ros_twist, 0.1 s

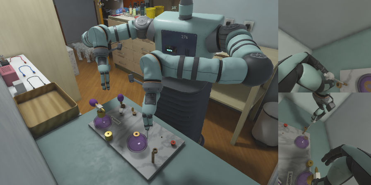R 493 -131 222, 0 0 -100, 76 65 0, 44, tips 12 11 105, 18 67 105, 4 68 105. L 563 119 180, 1 0 -100, -86 -50 0, 7, tips 13 -26 104, 13 -52 105, 5 -38 52. Base. Camera 897 349 591, -65 -51 -57, -59 81 -4

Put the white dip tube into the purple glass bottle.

right_twist: {linear: {x: 0.000, y: 0.000, z: 0.000}, angular: {x: 0.00, y: 0.00, z: 0.00}}
right_gripper: {position: 0.044}
right_thumb: {thumb_x: 0.000, thumb_y: 0.000, thumb_z: 0.000}
right_index: {index_x: 0.000, index_y: 0.000, index_z: 0.000}
right_middle: {middle_x: 0.000, middle_y: 0.000, middle_z: 0.000}
left_twist: {linear: {x: -0.018, y: -0.111, z: 0.012}, angular: {x: -0.03, y: -0.08, z: -0.64}}
left_gripper: {position: 0.000}
left_thumb: {thumb_x: 0.000, thumb_y: 0.000, thumb_z: 0.000}
left_index: {index_x: 0.000, index_y: 0.000, index_z: 0.000}
left_middle: {middle_x: 0.000, middle_y: 0.000, middle_z: 0.000}
cmd_vel: {linear: {x: 0.000, y: 0.000}, angular: {z: 0.00}}
